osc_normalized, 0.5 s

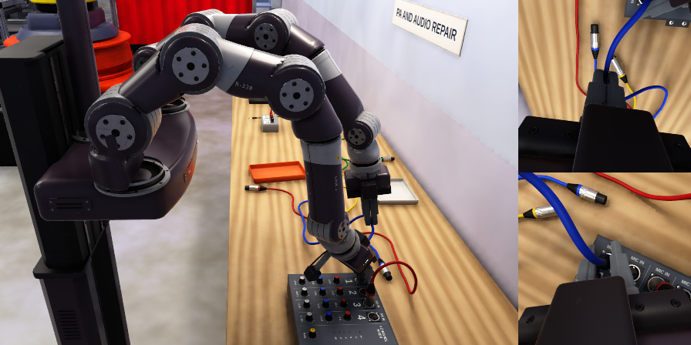R 523 -126 76, 49 34 -81, 57 -82 0, 18. L 553 -40 159, 20 -2 -98, -97 14 -20, 5. Base. Camera 249 -877 715, 5 89 -46, 100 -5 1

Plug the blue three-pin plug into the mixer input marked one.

[0.002, -0.002, 0.035, 0.000, 0.000, 0.000, 1.00, 0.004, -0.002, -0.002, 0.000, 0.000, 0.000, 1.00, 0.000, 0.000, 0.000]
